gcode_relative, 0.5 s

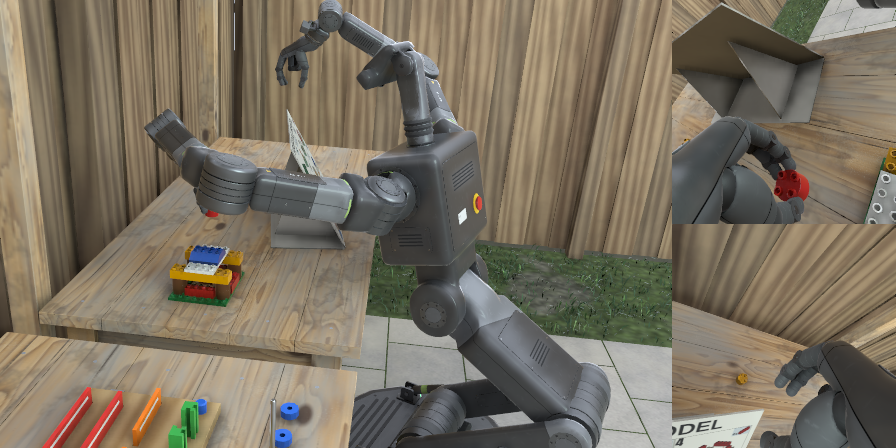R 603 -261 352, 0 0 -100, 100 0 0, 44, tips 15 17 124, 24 76 125, 6 76 126, -10 40 66, -22 40 59. L 500 243 144, 0 -1 -100, 28 96 -1, 24, tips 15 -27 124, 23 -66 125, 5 -66 125, -10 -42 56, -22 -42 51. Base. Camera -426 1409 724, 42 -82 -38, -88 -48 6

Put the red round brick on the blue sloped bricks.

T1 G91 G1 X0.0 Y0.3 Z0.0 A0.0 B0.0 C0.0 S43.8
T2 G91 G1 X-55.3 Y84.4 Z-8.1 A0.0 B-0.3 C-11.9 S9.0
